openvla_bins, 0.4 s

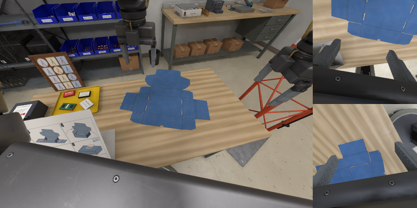R 383 -51 364, -1 60 80, -17 79 -59, 110. L -62 -160 396, 0 60 80, 99 13 -10, 90. Base. Head 10 54. Camera 559, 0 -59 -80

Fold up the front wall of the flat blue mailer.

101 138 144 130 128 128 239 137 138 159 128 128 128 209 128 128 128 128 128
